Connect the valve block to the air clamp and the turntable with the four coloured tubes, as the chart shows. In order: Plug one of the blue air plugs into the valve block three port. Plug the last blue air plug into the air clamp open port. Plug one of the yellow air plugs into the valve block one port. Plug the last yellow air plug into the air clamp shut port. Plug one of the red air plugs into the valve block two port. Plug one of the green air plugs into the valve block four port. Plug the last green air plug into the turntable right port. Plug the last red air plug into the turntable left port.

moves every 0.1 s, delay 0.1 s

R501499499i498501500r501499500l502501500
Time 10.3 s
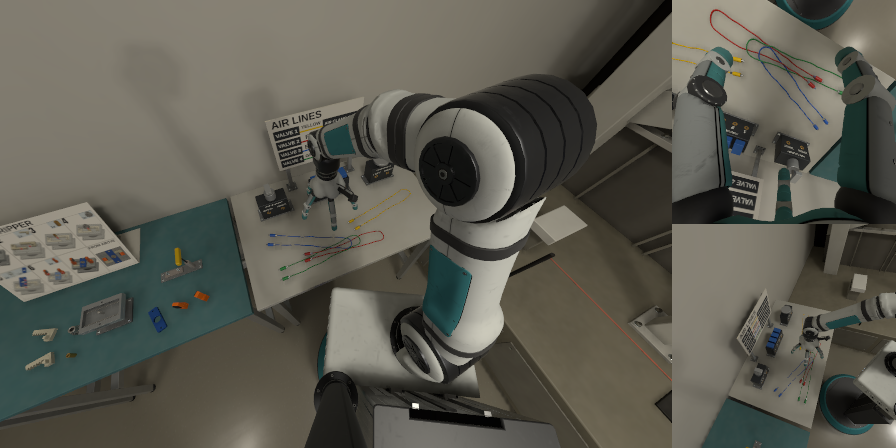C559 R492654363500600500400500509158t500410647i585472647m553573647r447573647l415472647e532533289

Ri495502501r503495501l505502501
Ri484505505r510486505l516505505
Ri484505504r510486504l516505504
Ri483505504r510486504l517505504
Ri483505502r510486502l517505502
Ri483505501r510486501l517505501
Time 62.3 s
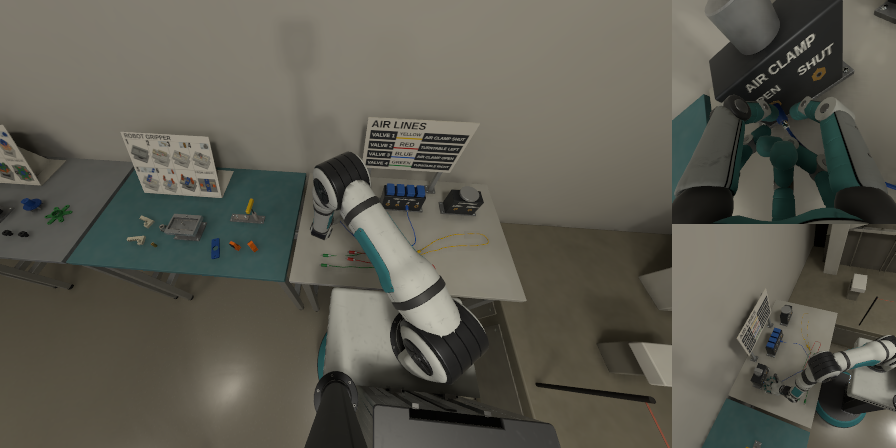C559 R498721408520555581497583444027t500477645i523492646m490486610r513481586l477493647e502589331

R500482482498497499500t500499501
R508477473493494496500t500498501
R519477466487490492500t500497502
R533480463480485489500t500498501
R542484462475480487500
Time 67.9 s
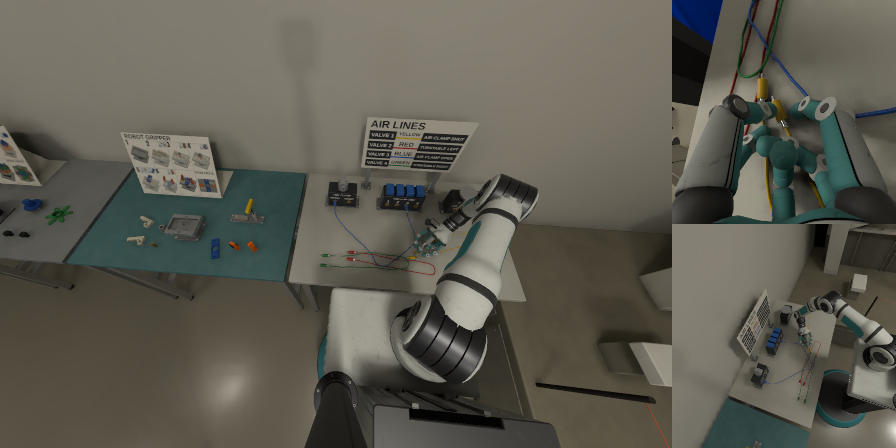C559 R595732356439570462559572537029t500474647i523492646m490486610r513481586l477493646e598606331

Rl495500502
Rl496501502
R499500499i500501501l498502502
Rl500503502
R499499500l502504501
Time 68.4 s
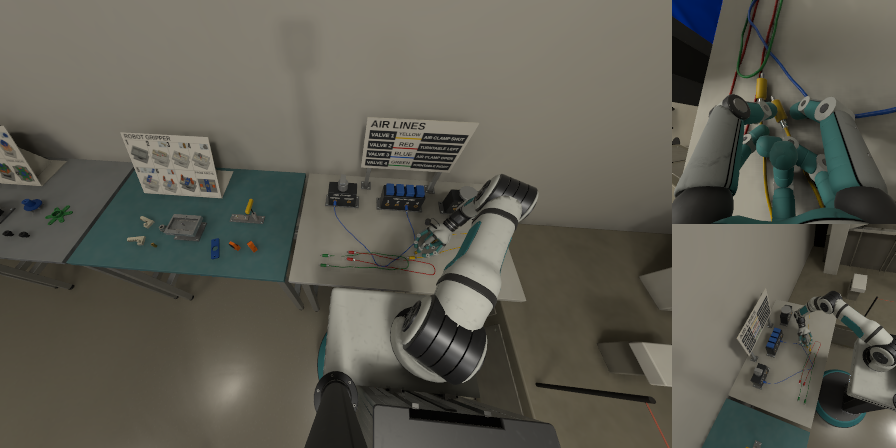C559 R595732356439570462559572537029t500474647i523492647m490486610r513481586l475491648e598607331

R499497501l503505499
Rl504506497
R499500501l502504497
Rl499500498
Rl498498498
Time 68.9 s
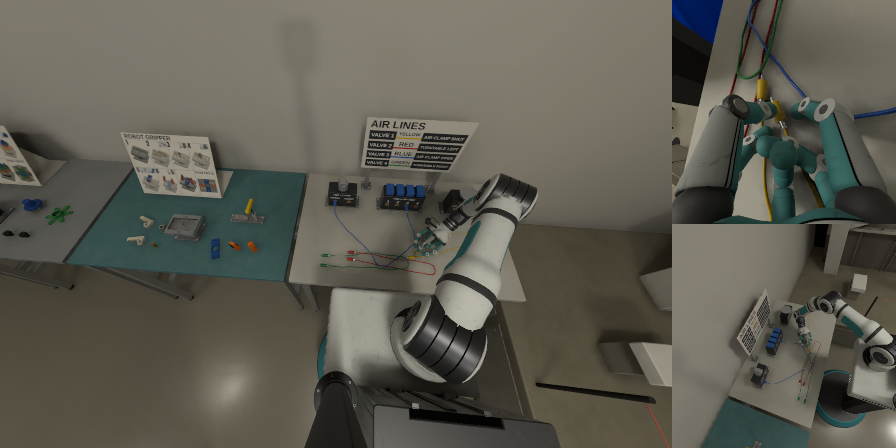C559 R595732357439570462559572537029t500474647i523493647m490486610r513481586l478495647e598606331

Rl497496499
Ri493502500l507500500
Ri491503498l507501500
Ri491502498l507502500
Ri489504496l508503498
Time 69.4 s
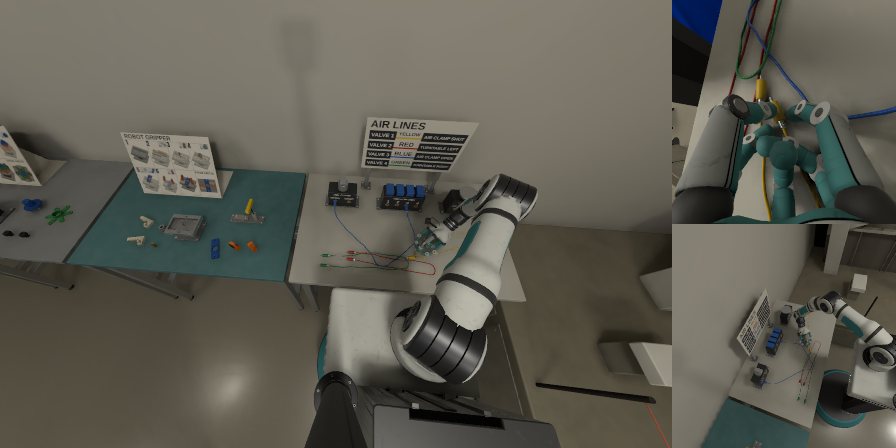C559 R595732357439570462559572538029t500474647i519493647m490486610r513481586l481493646e598607331

Ri489504495l509503498
Ri489505494l509503497
Rt500501499i489505493l510503496
Rt500502499i489505493l510504495
Rt500503498l511504495
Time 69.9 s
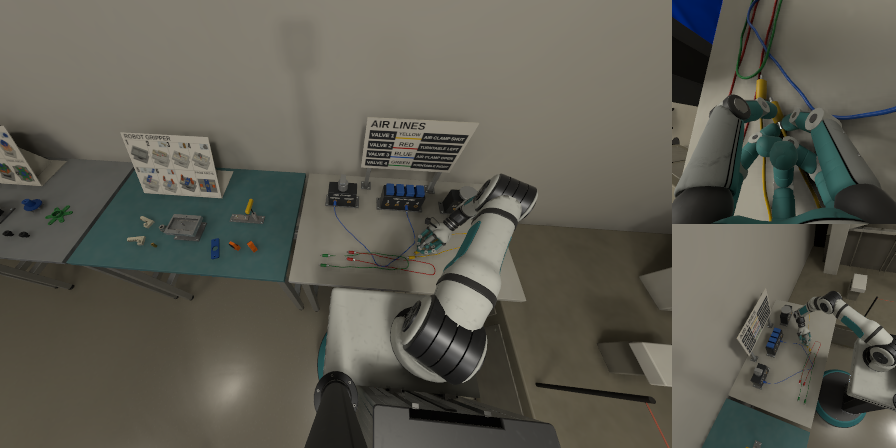C559 R595732357439570462559572538028t500474646i509498643m490486610r513481586l488496645e598606331

hold
Ri489503493
Rl510503494
Ri488503493
Rl513504492
